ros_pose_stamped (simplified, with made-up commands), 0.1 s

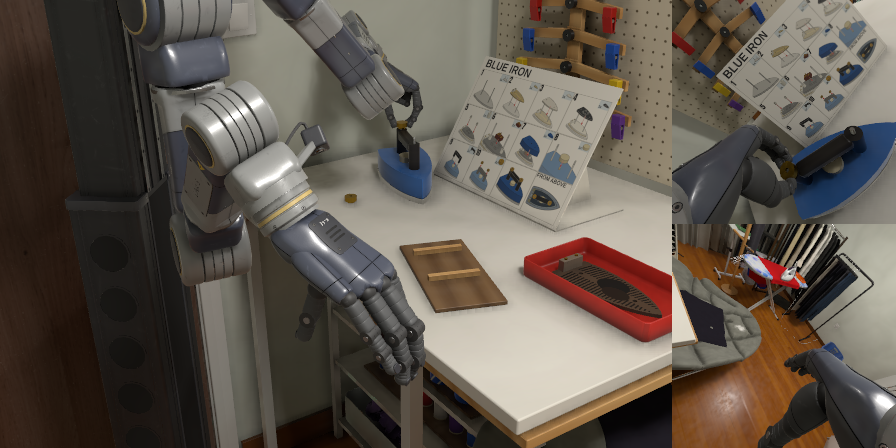R 302 -419 1040, 0 0 -100, 94 -34 0, 96, tips 15 -12 123, 21 106 124, 4 106 125, -13 107 122, -28 104 102. L 262 637 950, -1 0 -100, -95 -32 0, 18, tips 14 -29 124, 23 -62 125, 7 -61 125, -10 -43 56, -22 -42 51. Base. Camera 394 -1030 1441, -16 90 -41, 99 16 -4
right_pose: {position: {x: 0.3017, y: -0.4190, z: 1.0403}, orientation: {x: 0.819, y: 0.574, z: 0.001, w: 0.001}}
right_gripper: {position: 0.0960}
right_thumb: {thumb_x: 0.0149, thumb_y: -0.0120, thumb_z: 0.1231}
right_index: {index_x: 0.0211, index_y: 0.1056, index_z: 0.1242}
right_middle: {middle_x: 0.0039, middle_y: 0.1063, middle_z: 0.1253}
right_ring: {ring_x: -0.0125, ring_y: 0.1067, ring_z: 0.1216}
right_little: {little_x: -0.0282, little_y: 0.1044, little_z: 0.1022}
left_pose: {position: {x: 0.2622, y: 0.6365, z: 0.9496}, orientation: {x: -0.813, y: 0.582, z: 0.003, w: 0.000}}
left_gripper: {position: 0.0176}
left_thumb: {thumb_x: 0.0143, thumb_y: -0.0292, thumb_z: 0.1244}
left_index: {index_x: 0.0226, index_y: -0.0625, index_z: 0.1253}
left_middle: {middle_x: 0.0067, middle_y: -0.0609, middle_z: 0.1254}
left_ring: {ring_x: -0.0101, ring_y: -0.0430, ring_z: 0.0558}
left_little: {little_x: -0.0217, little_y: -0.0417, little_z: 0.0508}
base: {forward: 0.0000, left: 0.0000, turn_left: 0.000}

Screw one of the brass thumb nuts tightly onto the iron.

right_pose: {position: {x: 0.3021, y: -0.4191, z: 1.0402}, orientation: {x: 0.819, y: 0.574, z: 0.001, w: 0.001}}
left_pose: {position: {x: 0.2625, y: 0.6351, z: 0.9504}, orientation: {x: -0.655, y: 0.756, z: 0.003, w: 0.000}}
left_gripper: {position: 0.0024}
left_thumb: {thumb_x: 0.0170, thumb_y: -0.0495, thumb_z: 0.1180}
left_index: {index_x: 0.0209, index_y: -0.0489, index_z: 0.1206}
left_middle: {middle_x: 0.0064, middle_y: -0.0529, middle_z: 0.1221}
left_ring: {ring_x: -0.0102, ring_y: -0.0433, ring_z: 0.0556}
left_little: {little_x: -0.0211, little_y: -0.0409, little_z: 0.0516}
